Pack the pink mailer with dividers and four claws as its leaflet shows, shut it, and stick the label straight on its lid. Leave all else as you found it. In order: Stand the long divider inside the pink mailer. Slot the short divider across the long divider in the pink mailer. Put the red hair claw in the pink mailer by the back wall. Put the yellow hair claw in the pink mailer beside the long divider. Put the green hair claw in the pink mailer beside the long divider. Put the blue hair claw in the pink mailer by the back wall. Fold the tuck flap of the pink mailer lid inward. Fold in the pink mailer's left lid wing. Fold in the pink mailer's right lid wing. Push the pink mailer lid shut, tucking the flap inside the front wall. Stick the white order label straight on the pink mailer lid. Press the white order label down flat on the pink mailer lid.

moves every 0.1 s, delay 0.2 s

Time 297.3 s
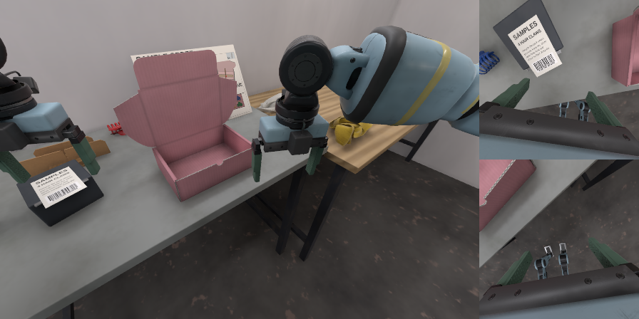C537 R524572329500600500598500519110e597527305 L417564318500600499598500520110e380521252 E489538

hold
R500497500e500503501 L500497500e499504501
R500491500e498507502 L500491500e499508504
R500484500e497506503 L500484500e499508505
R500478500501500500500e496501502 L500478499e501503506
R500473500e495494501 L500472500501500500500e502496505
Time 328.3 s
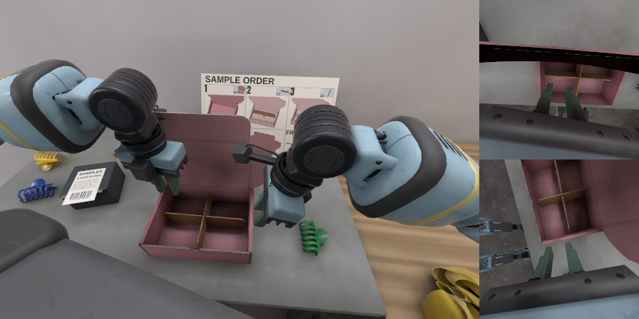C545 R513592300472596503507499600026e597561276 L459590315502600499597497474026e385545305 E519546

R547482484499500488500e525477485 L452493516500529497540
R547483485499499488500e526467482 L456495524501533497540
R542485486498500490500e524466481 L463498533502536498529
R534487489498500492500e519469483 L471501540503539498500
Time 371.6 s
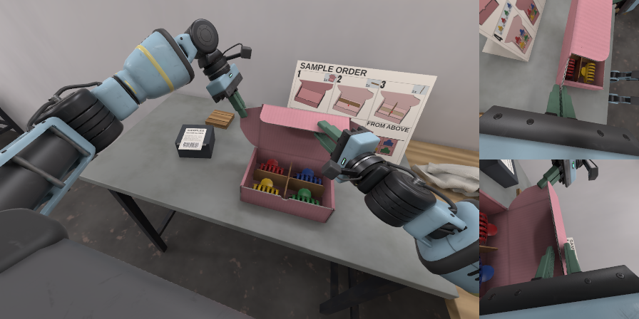C545 R548573350467505594503400507028e622581245 L505581375551585485469502405002e431552325 E519546

R501513502492500502500
R501512503492500502500
R502511502492500502500
R501506493492500503500
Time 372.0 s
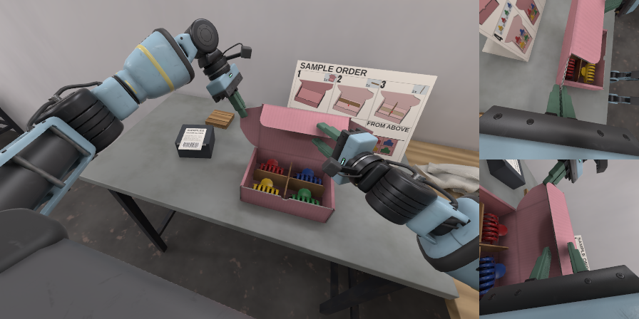C545 R548577350466514593506402517033e623578246 L505581375551585485469502405002e431552325 E519546

R500502482490501503500
R502497475487501503500
R506496473484501504500
R514497475479501506500e518461491
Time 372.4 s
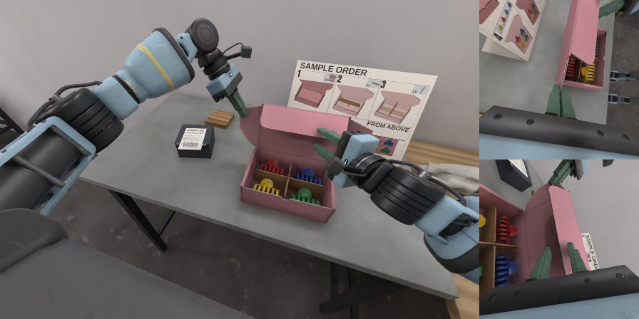C545 R548578347466523591509404528033e625574245 L505581375550585485469501405002e431552325 E519546

R521497478475502507500e518456489
R525496480473502508500e514459488
R526495483472501508500e508473491
R527495487472501508500e503489496
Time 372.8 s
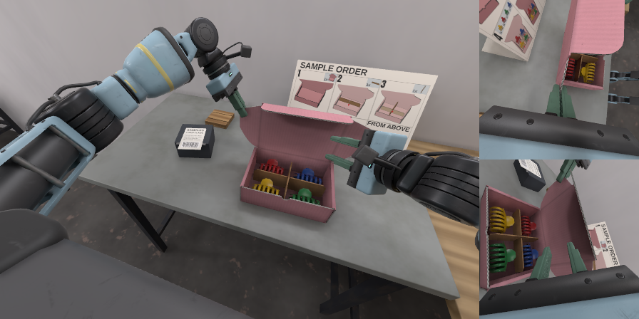C545 R554577336465547581517418554032e632559241 L504580375550585485469501405002e431552325 E519546

R530493492472501508503e500493502
R537491499471502508500
R538488506472502508500
R533488512474501508500
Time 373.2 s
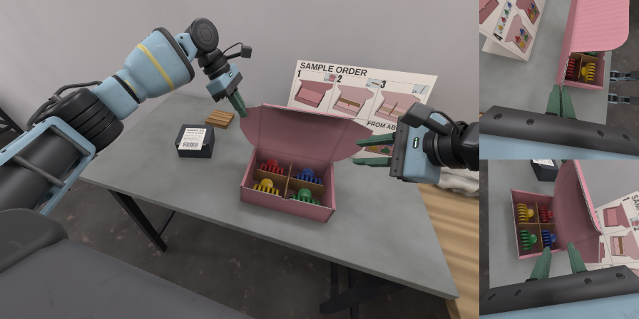C545 R567575331460572557526449582035e634552239 L505580375550585485469501405002e431552325 E519546

R528492516477501507500
R519496524484501505500
R511500530490501503500
R506503531493501501500
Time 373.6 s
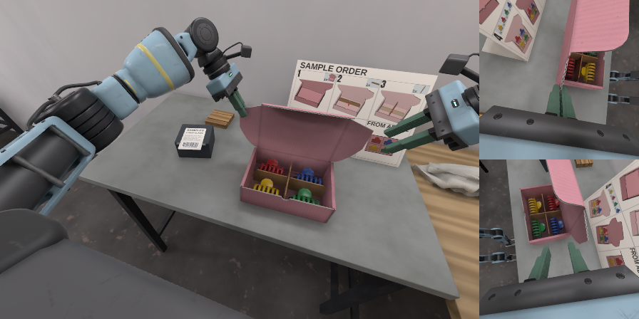C545 R582570336453584527531487594035e628546250 L505580375550585485469501405002e431552325 E519546

R503504526495501500500
R501503515
R501502505
hold
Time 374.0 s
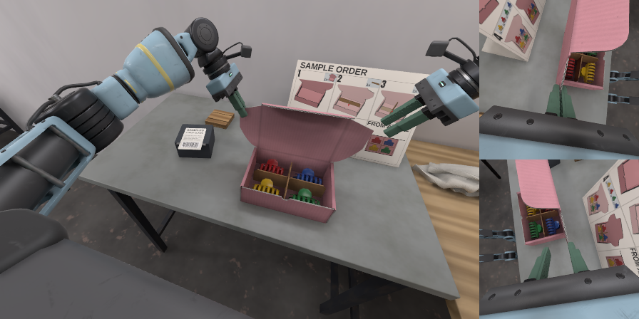C545 R585570348450585517531500595035e616543264 L505580375550585485469501405002e431552324 E519546

hold
R501503507500498500500
R500507512500496500500
R495513511500497500500
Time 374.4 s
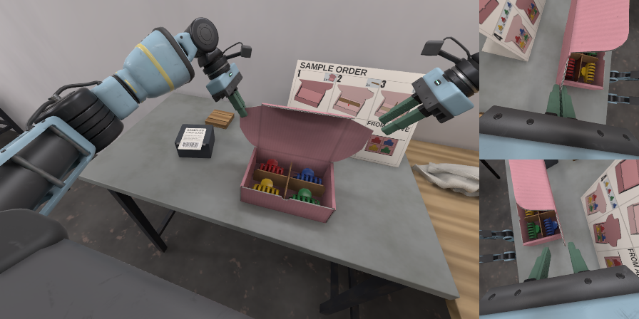C545 R585570349451585517532500595035e615543265 L504580375550585485469501405002e431552325 E519546

R491518508500499500500
R490521505
R490519504e498507501
R493511502
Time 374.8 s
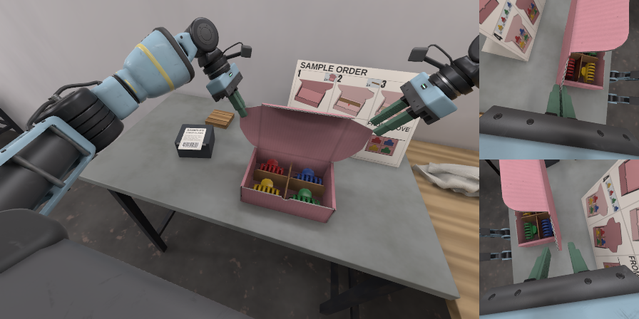C545 R583575353450585515528500596035e610544269 L505580375550585485469501405002e431551325 E519546

hold
R500501500
R500500500500500500465
R500500500
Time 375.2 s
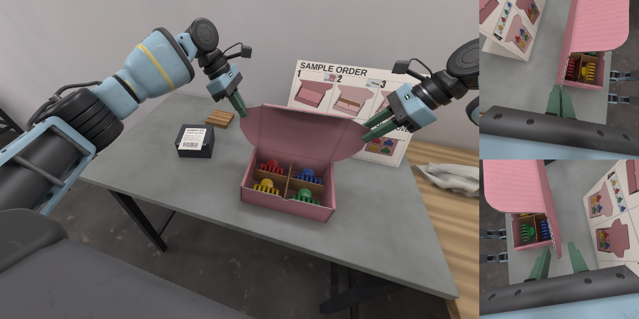C545 R580581354450585515528500596035e609546270 L505581375550585485469501405002e431552325 E519546

hold
hold
hold
hold
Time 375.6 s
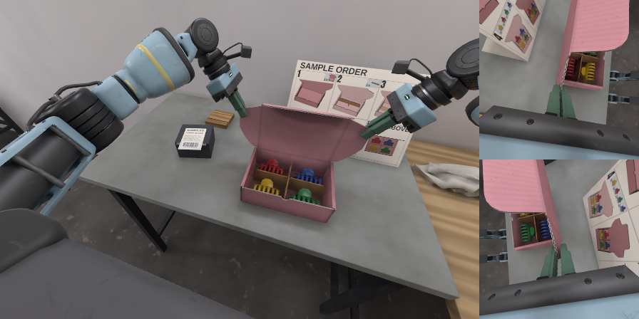C545 R580581354450585515528500596003e609546270 L505581375550585485469501405002e431552325 E519546

hold
hold
R500500498500507500507 L500500498499492501507
R499500495500514500500 L501500495499484501500
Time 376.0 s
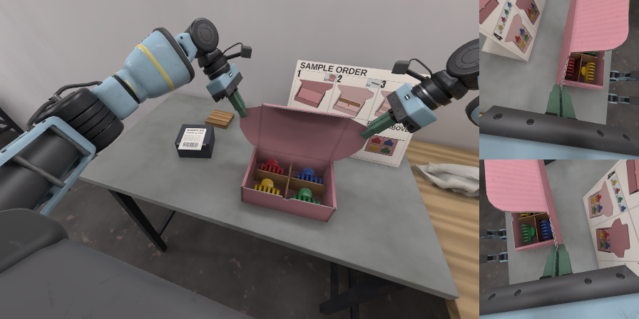C545 R580581354450585515528500596003e609546270 L505581375550585485469501405002e431552325 E519546

R497500493500518500500 L500500492500481501500
R496500492500520500500 L500500491500479500500
R494500493500523500500 L500500491499477500500
R493500493500525500500e517498481 L501500490499475500500
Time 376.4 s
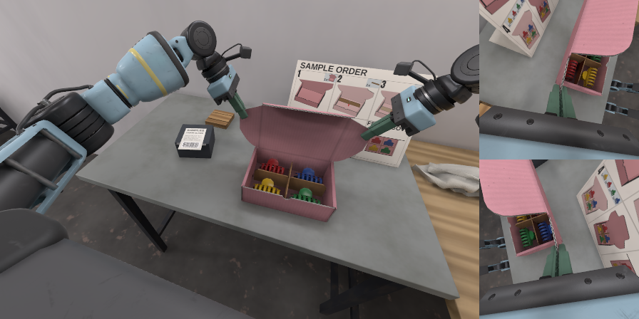C545 R580581353453585523544500590003e616548265 L504581373552585494488500401002e424554324 E519546

R492500493500527500500e515494482 L503500489499473500500
R491500493500529500500 L504500489500471500500
R490499494500529500500 L505500489500470500500
R490499495500529500500 L506500490499470500500e501494501
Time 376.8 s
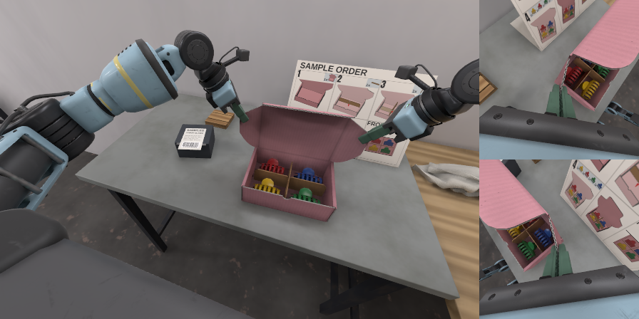C545 R577581349465585539574500568003e623547256 L505581369550585514525500403002e415555321 E519546

R489500497501530501500 L507500491499471500500
R489500498501529500500 L508500492499471500500
R489499499500528500500 L509500493500472500500
R490499500500526500500 L509500494500474500500
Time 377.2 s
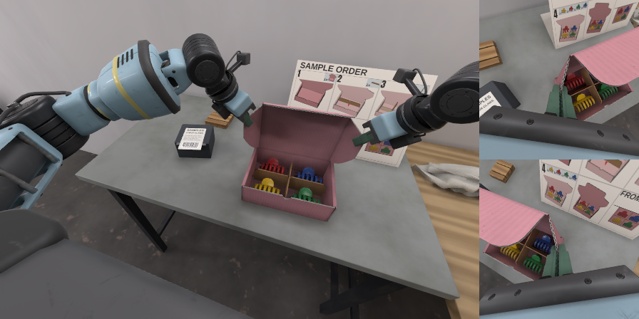C545 R573581346484585550596500530003e624545255 L507580365539585534565501424003e415553321 E519546

R491500501500524500500e485493516 L508500495500476499500
R491499502500522500500e484492516 L508500496499478499500
R492499502500520500500 L507500497499480500500
R494501501501516500500 L506501497500484500500
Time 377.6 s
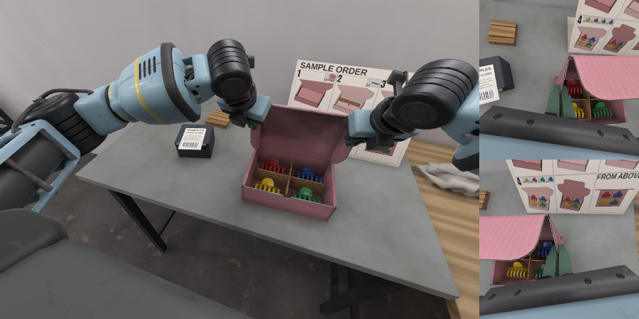C545 R568581346505585552600500491003e619543261 L511581362523585547589501455002e424553324 E519546

R496502497503509499500 L502502494503491499500
R497504491506503498500 L498505490506497498500
R497507487509500497500 L496507488509500497500
R496509486510499497500 L495510486511501497500
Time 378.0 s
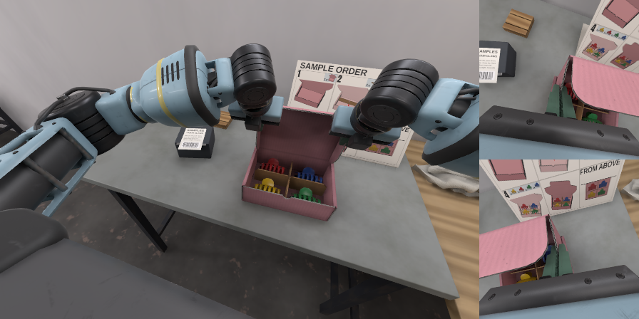C545 R565581346517584552595500468003e613542266 L513581360512584553597500477002e432552324 E519546

R496511485511499496500 L494512486511501497500
R496513485512499495500 L494515486511501497500e487510497
R496515485512499495500 L494517486512501497507
R496517486511500495500e505513495 L494518487512500497500
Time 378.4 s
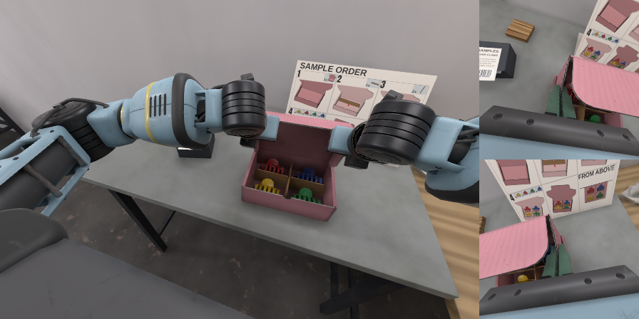C545 R564585340520574565595502469003e618546262 L511584354517574565597499475003e426557324 E519546

R497517489511500496500e502512497 L495518489512500497500
R497516491510499496500 L495517491511501497500
R498514492509499496500 L496516492509501497500
R498512494507500497500 L497513494507500498519
